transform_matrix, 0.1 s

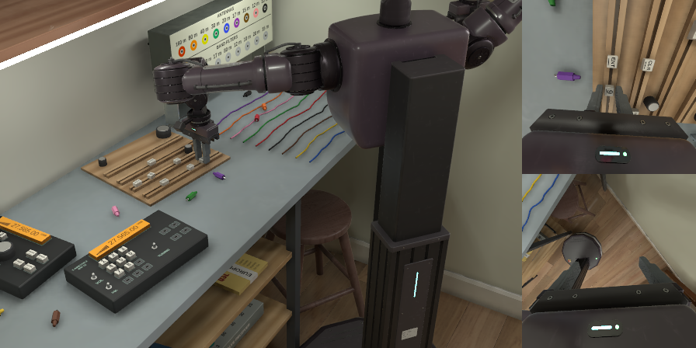R 326 -394 329, 0 0 -100, 0 -100 0, 110. L 434 401 35, 0 0 -100, 85 52 0, 23. Base. Camera -1244 736 1038, 81 -25 -53, -31 -95 -3
right matrix: 1.000 0.000 -0.003 0.326 0.000 -1.000 0.001 -0.394 -0.003 -0.001 -1.000 0.329; gripper: 0.110
left matrix: -0.524 0.852 -0.002 0.434 0.852 0.524 0.000 0.401 0.001 -0.002 -1.000 0.035; gripper: 0.023
base: 0.000 0.000 0.000

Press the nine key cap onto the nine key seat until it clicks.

left matrix: -0.524 0.852 -0.002 0.434 0.852 0.524 0.000 0.401 0.001 -0.001 -1.000 0.035; gripper: 0.000
